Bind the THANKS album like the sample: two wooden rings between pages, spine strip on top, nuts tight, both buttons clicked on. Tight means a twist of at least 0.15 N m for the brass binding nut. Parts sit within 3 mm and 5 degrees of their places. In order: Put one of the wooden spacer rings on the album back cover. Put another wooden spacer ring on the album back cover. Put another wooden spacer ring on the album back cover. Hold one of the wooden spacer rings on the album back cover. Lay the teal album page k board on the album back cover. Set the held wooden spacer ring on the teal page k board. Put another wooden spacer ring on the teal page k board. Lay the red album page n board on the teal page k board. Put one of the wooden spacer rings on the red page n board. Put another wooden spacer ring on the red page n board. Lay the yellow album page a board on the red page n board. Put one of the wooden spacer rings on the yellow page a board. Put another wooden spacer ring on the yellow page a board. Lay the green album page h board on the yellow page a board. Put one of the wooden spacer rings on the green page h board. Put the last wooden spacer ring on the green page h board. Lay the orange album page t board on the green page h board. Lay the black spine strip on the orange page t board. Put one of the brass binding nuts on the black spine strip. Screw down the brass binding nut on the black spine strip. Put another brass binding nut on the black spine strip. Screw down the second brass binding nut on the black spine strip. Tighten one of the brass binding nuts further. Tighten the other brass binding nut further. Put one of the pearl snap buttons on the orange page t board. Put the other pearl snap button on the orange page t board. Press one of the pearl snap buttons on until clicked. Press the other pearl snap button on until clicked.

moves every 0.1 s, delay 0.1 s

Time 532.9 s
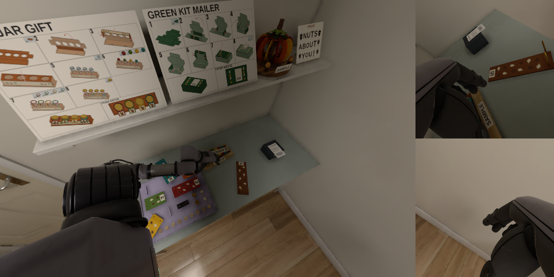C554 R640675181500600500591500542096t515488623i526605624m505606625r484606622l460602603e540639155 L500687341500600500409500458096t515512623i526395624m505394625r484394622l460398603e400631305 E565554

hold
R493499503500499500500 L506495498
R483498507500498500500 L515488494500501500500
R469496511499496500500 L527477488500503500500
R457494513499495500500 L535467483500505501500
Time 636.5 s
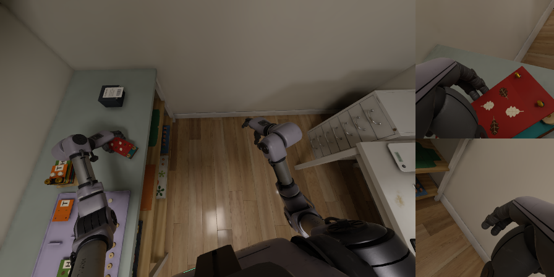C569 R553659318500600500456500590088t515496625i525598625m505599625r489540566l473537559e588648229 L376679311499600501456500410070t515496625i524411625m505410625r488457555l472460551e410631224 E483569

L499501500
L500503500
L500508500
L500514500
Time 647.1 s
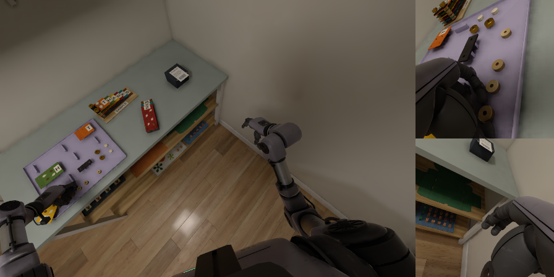C569 R553658318500600500457500590088t515496625i525598625m505599625r489540566l473537559e588647229 L324694248500600500492500400015t516475608i523433609m505456575r489460566l473463560e385615190 E483569

hold
Lt500499500i500501500
Lt500495500i500504500
Li500504500
Li500504500
Li500504500
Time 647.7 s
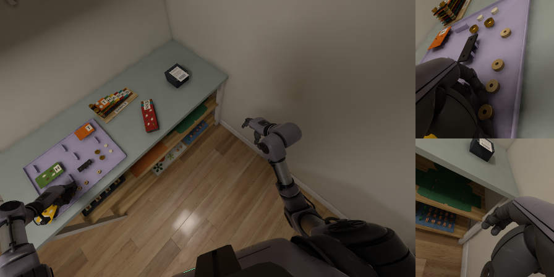C569 R553658318500600500457500590088t515496625i525598625m505599625r489540566l473537559e588647229 L324694248500600500492500400008t516470608i522437609m505456575r489460566l473463560e385615190 E483569

Lt500499500i500504500
Lt500503500i500500501
Lt500500499i500501499m500500499r500500499l500500499
L500501500t500497498i500502498m500500497r500500497l500500497
Lt500495499i499505498
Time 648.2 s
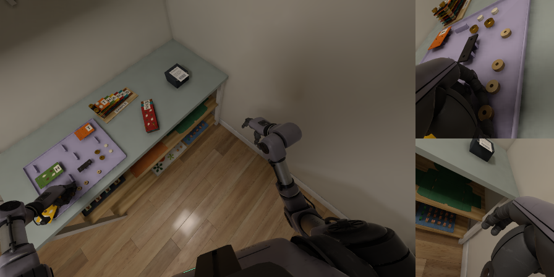C569 R553658318500600500457500590088t515496625i525598625m505599625r489540566l473537559e588647229 L324694248500600500492500400009t516471608i522439609m505456574r489460566l473463559e385615190 E483569

Lm500500497r500500497l500500497
Lm500500497r500500497l500500498
Lm500500497r500500497l500500498
Lm500500497r500500497l500500498
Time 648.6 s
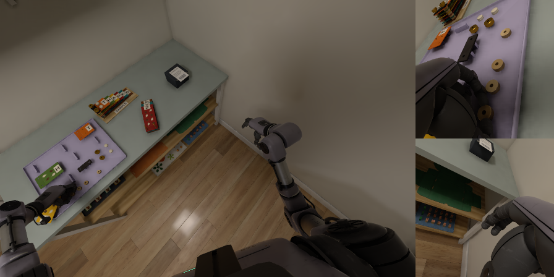C569 R553658318500600500457500590088t515496625i525598625m505599625r489540566l473537559e588647229 L324694248500600500492500400007t515470608i522440609m505456570r489460562l473462556e385615190 E483569

Lm500500497r500500497l500499498
L500499500
L499494500m500500497r500499498l500499498
L501489501
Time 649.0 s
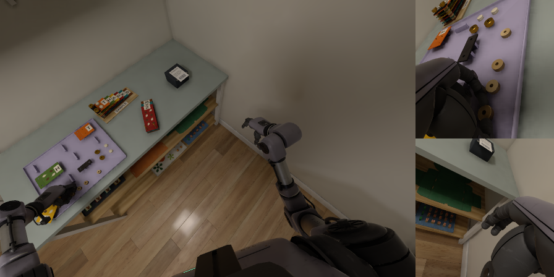C569 R553658318500600500457500590088t515496625i525598625m505599625r489540566l473537559e588647229 L324694248500600500492500400007t515470608i522440609m505456567r489460558l473462554e385615189 E483569

L508484508
L517483518m500499499r500498499l500499499
L528486531
L538490540
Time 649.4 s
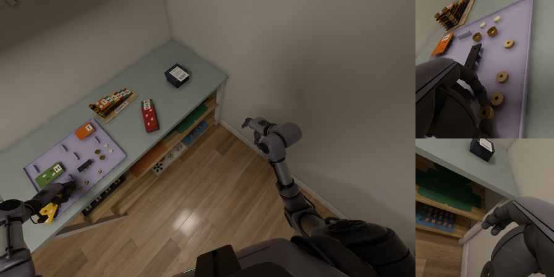C569 R553658318500600500457500590088t515496625i525598625m505599625r489540566l473537559e588647229 L328688253500600500492500400007t515470608i522440609m505456564r488458557l472461552e385614183 E483569

L543492544
L542492544
L541491544
L541491545
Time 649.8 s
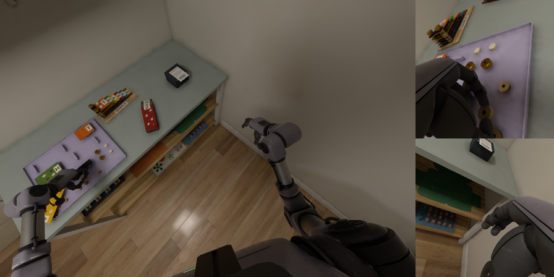C569 R553658318500600500457500590088t515496625i525598625m505599625r489540566l473537559e587647229 L345684270500600500492500400007t515470608i522440609m505455564r488457557l472460552e392623185 E483569

L541492545
L541492544500499500500
L541491544
L541491544
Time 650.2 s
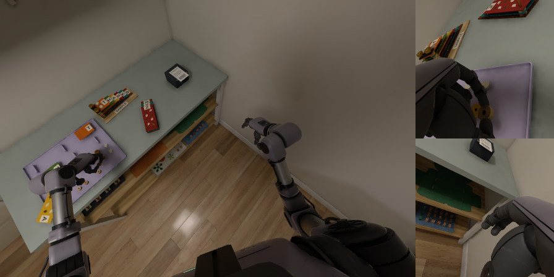C569 R553658318500600500457500590088t515496625i525598625m505599625r489540566l473537559e587647229 L362681289500600500493500400007t515470608i522440609m505455564r488457557l472460552e403633198 E483569

L541491545
L542492545
L542492545
L542492545
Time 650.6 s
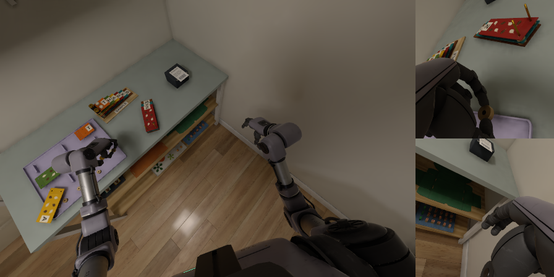C569 R553658318500600500457500590088t515496625i525598625m505599625r489540566l473537559e587647229 L379677307500600500493500400007t515470608i522440609m505455564r488457557l472460552e417638216 E483569

L542491545t502496498
L541492543
L541491544
L539492542
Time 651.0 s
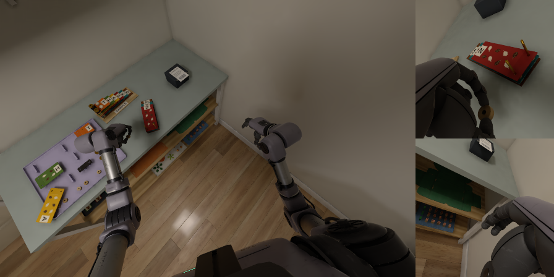C569 R553658318500600500457500590088t515496625i525598625m505599625r489540566l473537559e587647229 L396674325500600500493500400007t516470608i522440609m505455564r488457557l472460552e432636233 E483569

L531493534
L522496523
L512497513
L507499507
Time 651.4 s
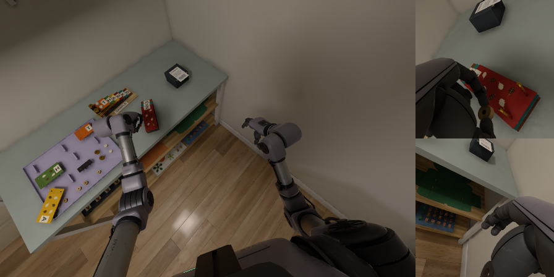C569 R553658318500600500457500590088t515496625i525598625m505599625r489540566l473537559e587647228 L407671337500600500493500400007t516470608i522440609m505455564r488457557l472460552e439632243 E483569

hold
L501500501
hold
hold
L500510500
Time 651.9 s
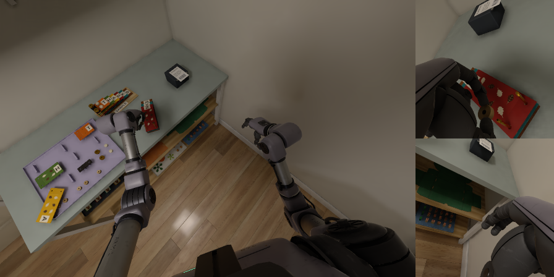C569 R553658318500600500457500590088t515496625i525598625m505599625r489540566l473537559e588647229 L409671339500600500493500400007t516470608i522440609m505455564r488457557l472460552e440632243 E483569

L500519500
L500521499
L500515500
L500513500
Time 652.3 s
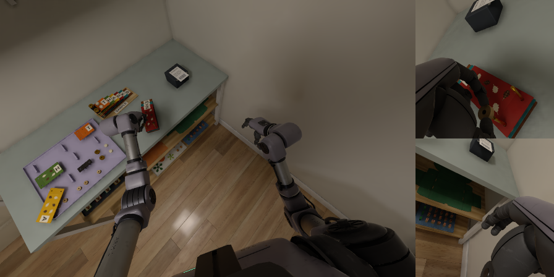C569 R553658318500600500457500590088t515496625i525598625m505599625r489540566l473537559e588647229 L409678339500600500493500400007t516470608i522440609m505455564r488457557l472460552e440632243 E483569

L500514500
L500519500
L500523500t500497499
L500521500
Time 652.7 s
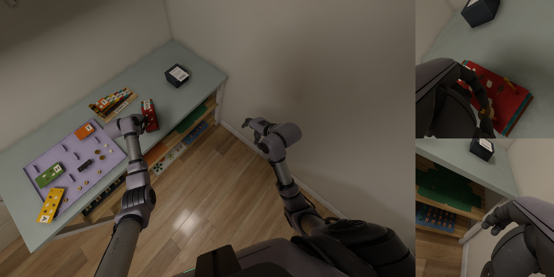C569 R553658318500600500457500590088t515496625i525598625m505599625r489540566l473537559e588647229 L409684339500600500493500400007t516470608i522440609m505455564r488457557l472460552e440632243 E483569

L500514500
hold
hold
L500500500
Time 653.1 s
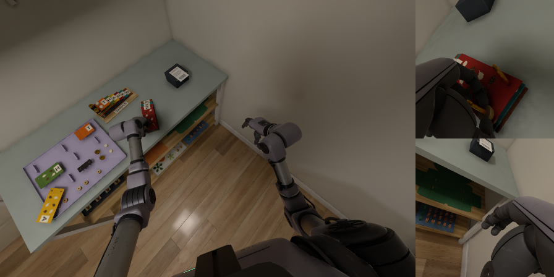C569 R553658318500600500457500590088t515496625i525598625m505599625r489540566l473537559e588647229 L409689339500600500493500400007t516470608i522440609m505455564r488457557l472460552e440632243 E483569

hold
Li500503499
Lt500499500i500501500
Lt500501500i500499500
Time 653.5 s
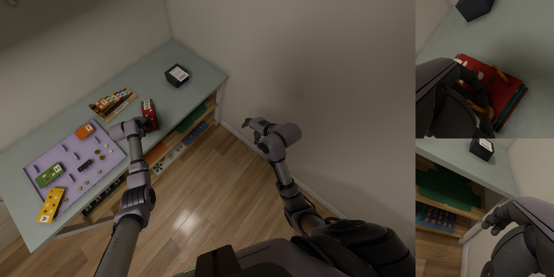C569 R553658318500600500457500590088t515496625i525598625m505599625r489540566l473537559e588647229 L409689339500600500493500400007t516470608i522440609m505455564r488457557l472460552e440632243 E483569

hold
Lt500501500i500499500
Lt500501500i500499500
Lt500503500i500497500
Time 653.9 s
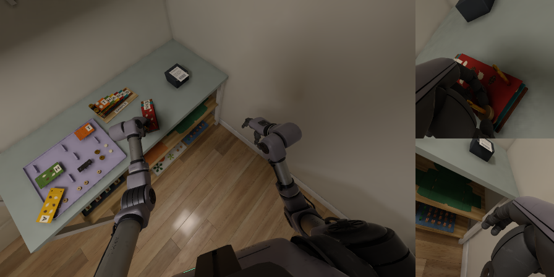C569 R553658318500600500457500590088t515496625i525598625m505599625r489540566l473537559e588647229 L409689339500600500493500400009t515471608i522439610m505455564r488457557l472460552e440632243 E483569

Lt500505500i500493500m500501503r500501503l500501502
Lt500503500m500501506r500501505l500501504
Li500497500m500500506r500501505l500501505
Li500499500m500500506r500501505l500501505
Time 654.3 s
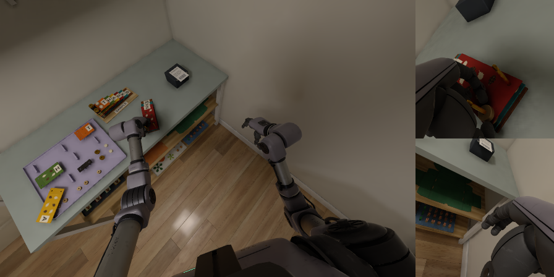C569 R553658318500600500457500590088t515496625i525598625m505599625r489540566l473537559e588647229 L409689339500600500493500400016t515475608i523432609m505456568r488458560l473461554e440632243 E483569

Lm500500504r500501504l500501504
L500497500m500500503r500501503
L500488500r500501502
L498478499m500500501
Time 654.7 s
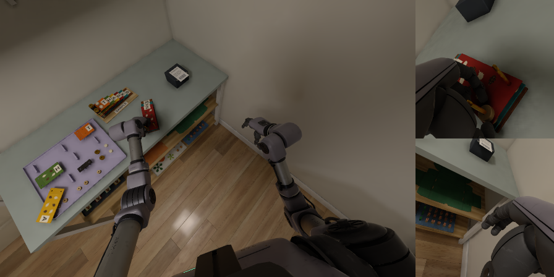C569 R553658318500600500457500590088t515496625i525598625m505599625r489540566l473537559e588647229 L409688339500600500493500400016t515475608i523432609m505456573r489460565l473462559e440632243 E483569

L491471492
L482470481
L470481468
L461496458
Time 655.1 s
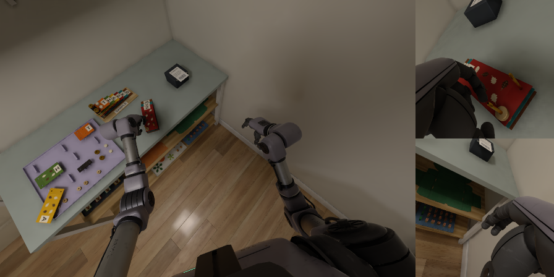C569 R553658318500600500457500590088t515496625i525598625m505599625r489540566l473537559e588647229 L404677334500600500493500400016t515475608i523432609m505456574r489460566l473462559e436635237 E483569

L455505452
L454506451
L455505452
L456505453
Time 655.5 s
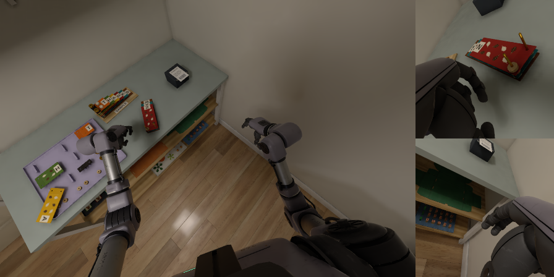C569 R553658318500600500457500590088t515496625i525598625m505599625r489540566l473537559e588647229 L386678315500600500493500400016t515475608i523432609m505456574r489460566l473462559e420638219 E483569

L455506452
L456505453
L456505453
L455505453
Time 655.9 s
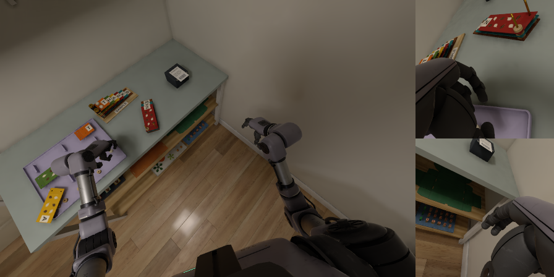C569 R553658318500600500457500590088t515496625i525598625m505599625r489540566l473537559e588647229 L366680293500600500493500400016t515475608i523432609m505456574r489460566l473462559e404634200 E483569

L455506452
L455505452
L456505453500501500500
L458505455
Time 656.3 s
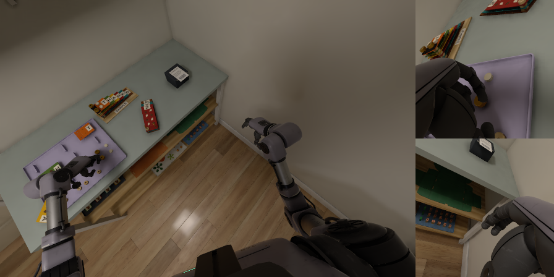C569 R553658318500600500457500590088t515496625i525598625m505599625r489540566l473537559e588647229 L350682276500600500493500400016t515475608i523432609m505456574r489460566l473462559e392623186 E483569

L465508463
L477510475
L489507488
hold
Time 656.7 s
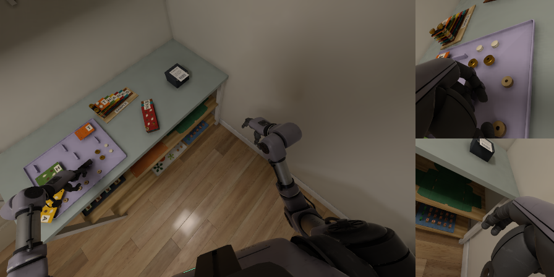C569 R554658318500600500457500590088t515496625i525598625m505599625r489540566l473537559e588647229 L337686262500600500492500400016t515475608i523432609m505456574r489460566l473462559e387617182 E483569

hold
hold
hold
hold
L500512500
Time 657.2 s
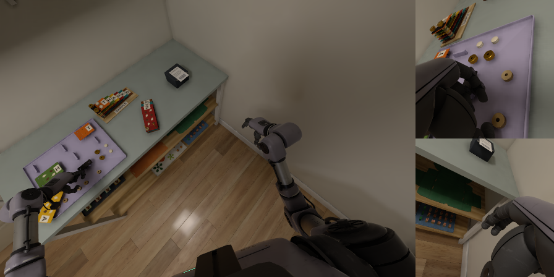C569 R553658318500600500457500590088t515496625i525598625m505599625r489540566l473537559e588647229 L337686262500600500492500400016t515475608i523432609m505456574r489460566l473462559e387617182 E483569

L500523500
L501525500
L501517500
L500508500
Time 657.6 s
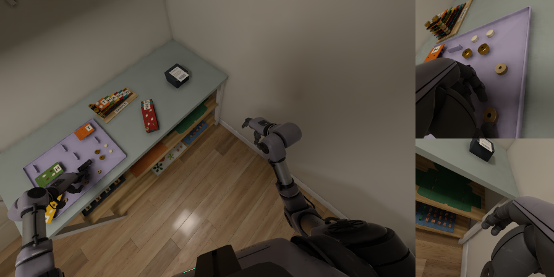C569 R553658318500600500457500590088t515496625i525598625m505599625r489540566l473537559e588647229 L337694262500600500492500400016t515475608i523432609m505456574r489460566l473462559e390621187 E483569

hold
hold
Lt500499501i500501501
Lt500495500i499504500
hold
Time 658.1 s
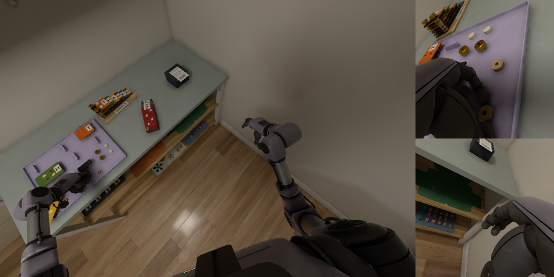C569 R553658318500600500457500590088t515496625i525598625m505599625r489540566l473537559e588647229 L337694262500600500492500400014t515474608i523433610m505456574r489460566l473462559e390621188 E483569

Li499505500
Li499505500
Lt500499500
Lt500501500i500501500
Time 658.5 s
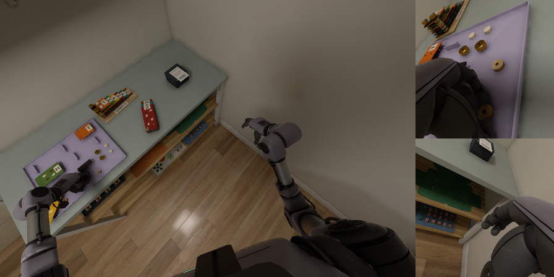C569 R553658318500600500457500590088t515496625i525598625m505599625r489540566l473537559e588647229 L337694262500600500492500400008t515470608i522439610m505456574r489460566l473462559e390621188 E483569

Lt501500499i500501499m500500499
Lt501498498i500503498m500500497r500500497l500500498
Lt501497499
Lt500496499i500504499m500500497r500500497l500500497
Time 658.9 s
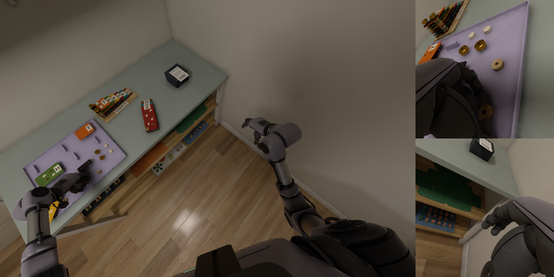C569 R553658318500600500457500590088t515496625i525598625m505599625r489540566l473537559e588647229 L337695262500600500492500400007t516470607i522440609m505456571r489460563l473462557e390621188 E483569

Lm500500497r500500497
Lm500500497l500500498
Li500504499m500500497r500500497l500500498
Lm500500497r500499497l500500498
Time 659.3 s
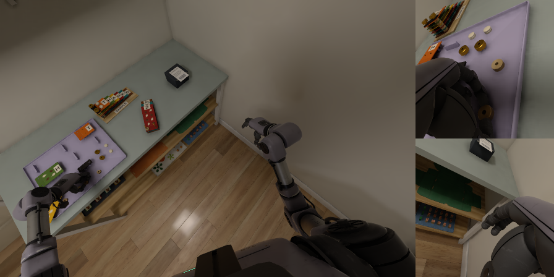C569 R553658318500600500457500590088t515496625i525598625m505599625r489540566l473537559e588647229 L337694262500600500492500400007t515470607i522440609m505456568r489460560l473462555e390621188 E483569

L500499500m500500497l500499498
L500494500
L501488501t501496499m500499498r500499499l500499499
L509483509
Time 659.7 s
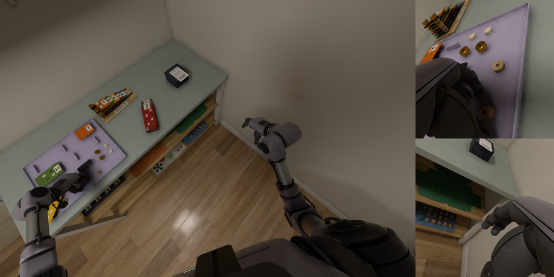C569 R553658318500600500457500590088t515496625i525598625m505599625r489540566l473537559e588647229 L337692262500600500492500400007t515470608i522440610m505456565r488459558l473461553e390621186 E483569

L520483519
L533486532500501500500
L542489540500502500500
L546490545501502500500
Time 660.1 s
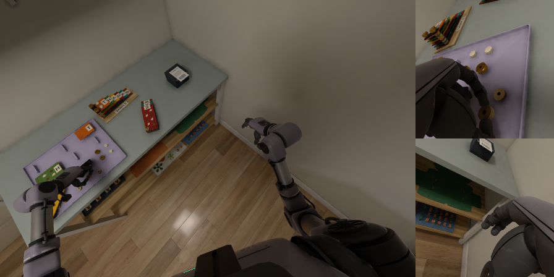C569 R553658318500600500457500590088t515496625i525598625m505599625r489540566l473537559e588647229 L351686276500600500490500400007t515470608i522440610m505455564r488458558l473461553e393625187 E483569

L545490544500502499500
L544491543500502499500
L545490544500502500500
L546491545500502500500
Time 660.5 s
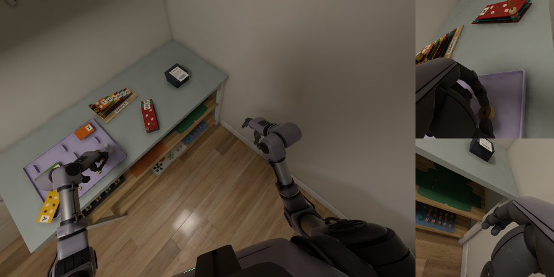C569 R553658318500600500457500590088t515496625i525598625m505599625r489540566l473537559e587647229 L370682294500600500488500401007t515470608i522440610m505455564r488458558l473461553e404634199 E483569

L545491544500502500500
L545491543500502500500
L546490544500502500500
L545490543500502500500
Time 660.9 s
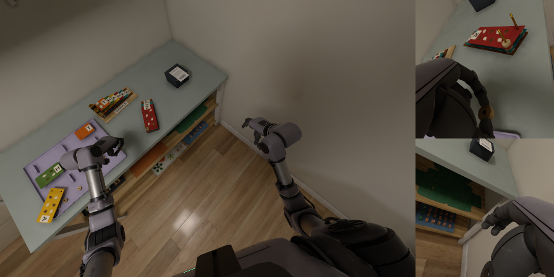C569 R553658318500600500457500590088t515496625i525598625m505599625r489540566l473537559e587647229 L388678312500600500485500401007t515470608i522440610m505455564r488458558l473461553e419639216 E483569

L545490544500502500500
L544491543500502500500
L544491543
L545491544500502500500
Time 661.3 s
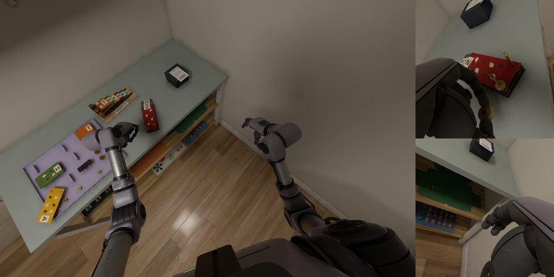C569 R553658318500600500457500590088t515496625i525598625m505599625r489540566l473537559e587647229 L406674329500600500483500402007t515470608i522440610m505455564r488458558l473461553e434637233 E483569

L544491542
L535492533
L523495522501501501500
L513497512
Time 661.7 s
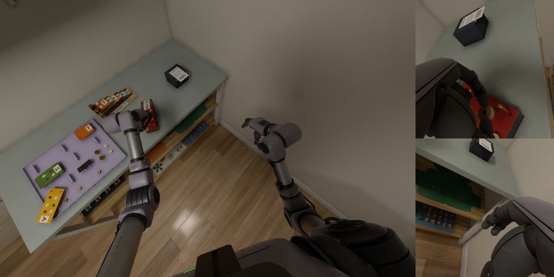C569 R553658318500600500457500590088t515496625i525598625m505599625r489540566l473537559e587647228 L418671341500600500481500402007t515470608i522440610m505455564r488458558l473461553e445631245 E483569

L508498508
hold
L501500501
hold
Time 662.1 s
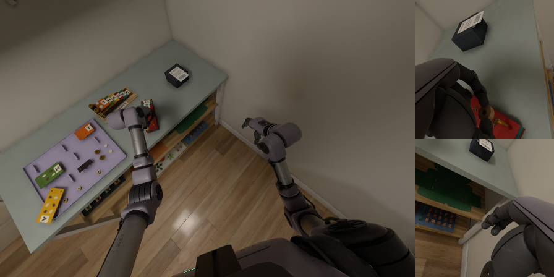C569 R553658318500600500457500590088t515496625i525598625m505599625r489540566l473537559e588647229 L420671343500600500481500402007t515470608i522440610m505455564r488458558l473461553e446630247 E483569

hold
L499510501
L499519501
L499520500
L500514500
